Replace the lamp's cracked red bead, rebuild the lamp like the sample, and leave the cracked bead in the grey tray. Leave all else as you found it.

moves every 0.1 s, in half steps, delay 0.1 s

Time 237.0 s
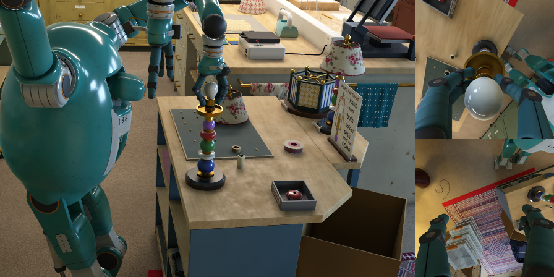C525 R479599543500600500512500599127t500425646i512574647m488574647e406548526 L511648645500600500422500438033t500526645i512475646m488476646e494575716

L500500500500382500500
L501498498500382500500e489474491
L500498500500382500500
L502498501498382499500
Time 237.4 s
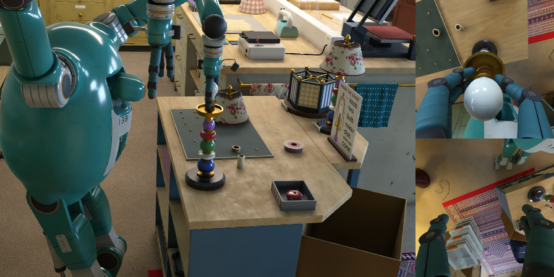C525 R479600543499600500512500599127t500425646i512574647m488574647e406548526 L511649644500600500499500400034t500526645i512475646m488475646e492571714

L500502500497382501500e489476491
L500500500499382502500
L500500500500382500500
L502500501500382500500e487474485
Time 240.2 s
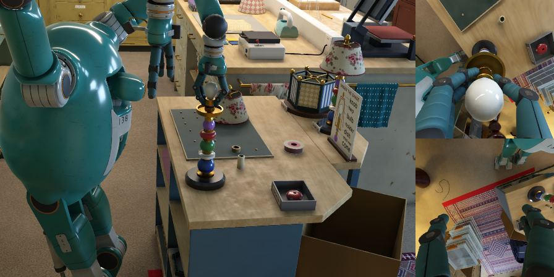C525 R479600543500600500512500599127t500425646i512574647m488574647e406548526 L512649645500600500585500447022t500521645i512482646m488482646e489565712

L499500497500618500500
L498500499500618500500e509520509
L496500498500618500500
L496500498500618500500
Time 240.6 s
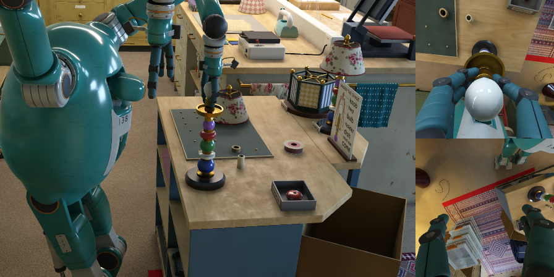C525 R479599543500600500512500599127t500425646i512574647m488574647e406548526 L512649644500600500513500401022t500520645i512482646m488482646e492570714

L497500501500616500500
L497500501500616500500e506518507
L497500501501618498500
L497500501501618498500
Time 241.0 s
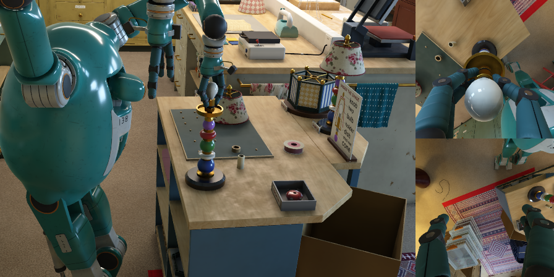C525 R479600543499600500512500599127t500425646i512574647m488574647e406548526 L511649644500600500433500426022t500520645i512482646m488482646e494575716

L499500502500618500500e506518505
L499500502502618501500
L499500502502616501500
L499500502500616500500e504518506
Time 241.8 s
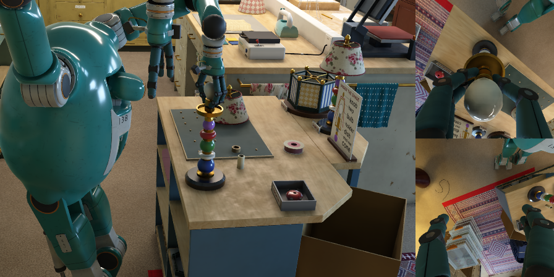C525 R479599543500600500512500599127t500425646i512574647m488574647e406547526 L511649645500600500439500579022t500520645i512482646m488481646e496584719

L500500500500530500500
hold
hold
L500500500500498500500t500487495i500510497m500511496
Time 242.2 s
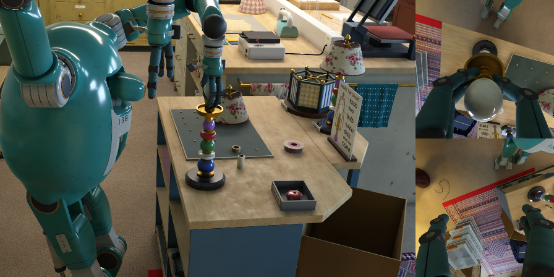C525 R479600543500600500512500599127t500425646i512574647m488574647e406548526 L511649645500600499463501593022t500520645i512482646m488481646e497584719

L500500500500496500500t500495499i500504499m500504499
L500500500500490500500t500501500i500499500m500499500
L500500500500480500500t500502500i500498500m500498500
L500500500500458500500t500503500i500497500m500497500
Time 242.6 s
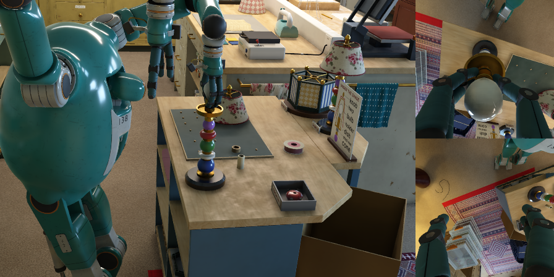C525 R479600543500600500512500599127t500425646i512574647m488574647e406548526 L511649645500600499459501591024t500521646i512481647m488480647e497584719

L500500500500436500500t500504500i500496500m500496500
L500500500500412500500e495484496
L500500500500394500500i500497500
L500500500500388500500e494480495
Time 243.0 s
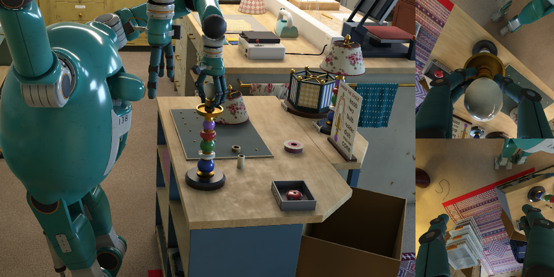C525 R479600543499600500512500599127t500425646i512574647m488574647e406548526 L511649645500600500417500556033t500526646i512477647m488476647e496581718

L500500500500386500500
L499498497498386499500i500499500
L499500497497386501500e494480493
L501500498499386502500
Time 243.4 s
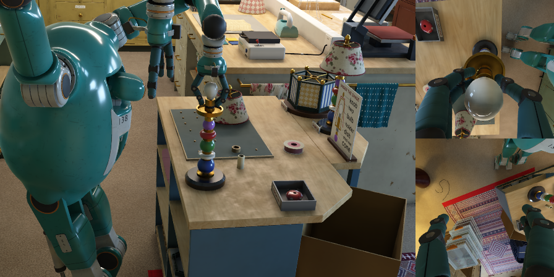C525 R479600543500600500512500599127t500425646i512574647m488574647e406547526 L511649645500600500401500485034t500526646i512476647m488475647e495579717

L501500498500386500500
L501498498500386500500e491476491
L500500500500386500500
L502500501500386500500
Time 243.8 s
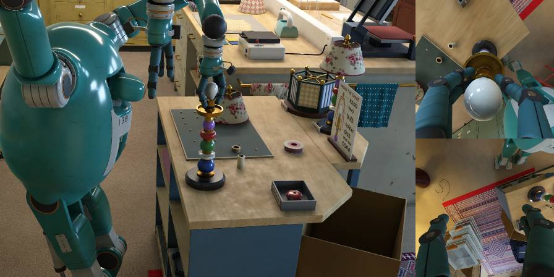C525 R479599543500600500512500599127t500425646i512574647m488574647e406548526 L511649644500600500456500410034t500526646i512475647m488475647e493573715

L500502500500386500500e491478491
L500498500500386500500
L500498500500386500500
L500502500500386500500e490476489
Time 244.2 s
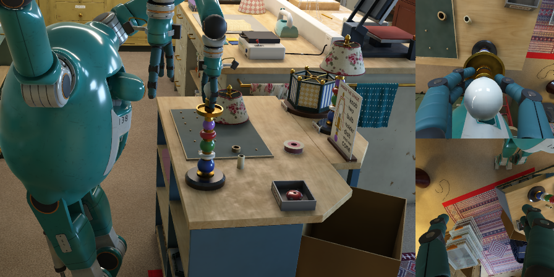C525 R479599543500600500512500599127t500425646i512574647m488574647e406547526 L512649644500600500529500404034t500526646i512475647m488475647e491569714

L502500501500386500500
L502500501500386500500
L500500500500386500500e486472487
L500500500500386500500
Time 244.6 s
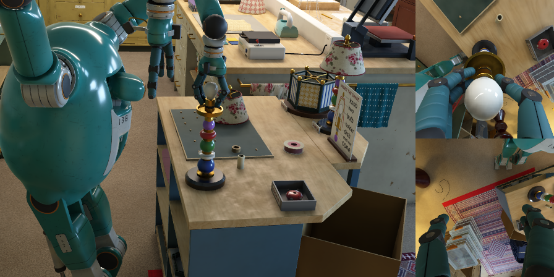C525 R479600543500600500512500599127t500425646i512574647m488574647e406548526 L512649645500600500595500469034t500526646i512475647m488475647e489563710

L500498500498386499500
L499498502498386499500
L499500502499386502500e482470476
L498500499499386502500
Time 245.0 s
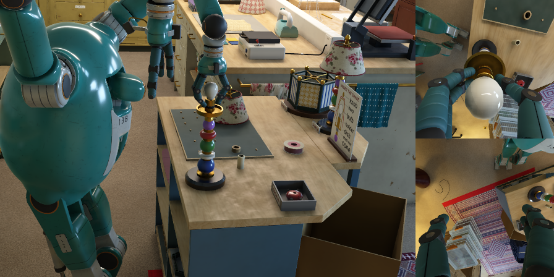C525 R479599543500600500512500599127t500425646i512574647m488574647e406548526 L512649645501600500591500542034t500526646i512475647m488475647e486559708

L500500500500390500500t500495500i500504500m500504500
L499502502500408500500t500494500i500505500m500505500
L500500500500430500500t500494500i500505500m500505500
L498498499500460500500t500499500i500505500m500505500
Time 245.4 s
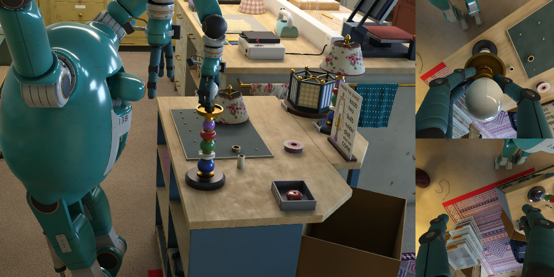C525 R479600543500600500512500599127t500425646i512574647m488574647e406548526 L512649645500600500529500596027t500522646i512479647m488479647e482552702

Li500505500m500505500
L498500499500506500500i500501500m500502500
L500500500500518500500t500490497i500504498m500504498
L499500502500536500500t500482494i500509497m500509497
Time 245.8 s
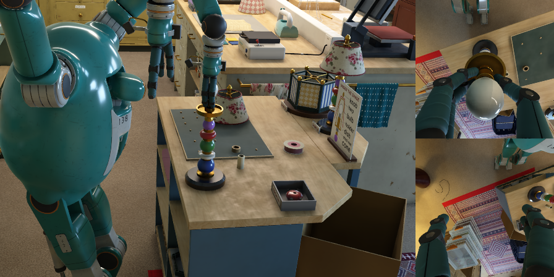C525 R479600543500600500512500599127t500425646i512574647m488574647e406548526 L512649645501600500521500598025t500524646i512481647m488482647e482552702

L500500500500556500500t500478491i500513495m500513495
L500500500500584500500t500480492
L501500498502606501500i500514495m500514495
L499500497502614501500e518526519
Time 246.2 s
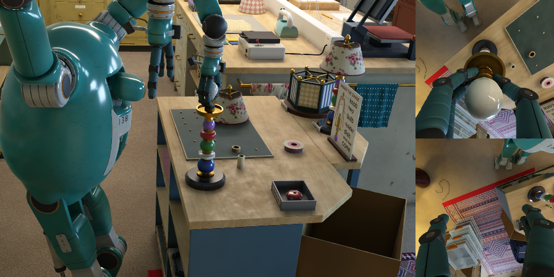C525 R479600543500600500512500599127t500425646i512574647m488574647e406548526 L512649645500600499558500582022t500520645i512481646m488482646e484555705

L498500499500616500500
L498500499500618500500
L500500500501618498500
L500500500501618498500e511524514
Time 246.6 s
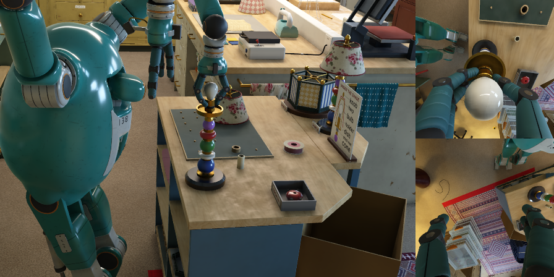C525 R479599543500600500512500599127t500425646i512574647m488574647e406548526 L512649645500600500600500498022t500520646i512482646m488482646e489563711

L500500500500618500500
L500500500500616500500
L500500500500616500500e510522511
L500500500500618500500
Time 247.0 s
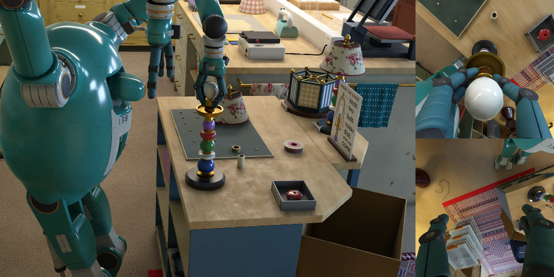C525 R479600543500600500512500599127t500425646i512574647m488574647e406548526 L512649644500600500571500429022t500520646i512482646m488482646e491567713

L500500500500618500500
L500500500500618500500e507520508
L500500500500618500500
L500500500500616500500
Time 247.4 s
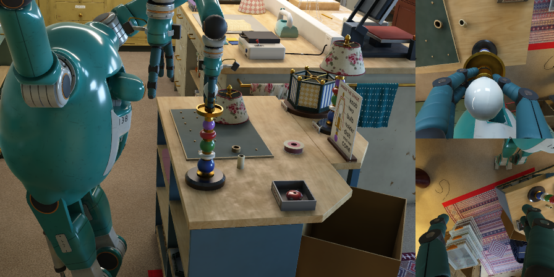C525 R479599543500600500512500599127t500425646i512574647m488574647e406547526 L511649644500600500480500402022t500520646i512482646m488482646e493573715

L500500500500616500500e507520508
L500500500498618499500
L500500500500618500500
L500500500500618500500e506516505
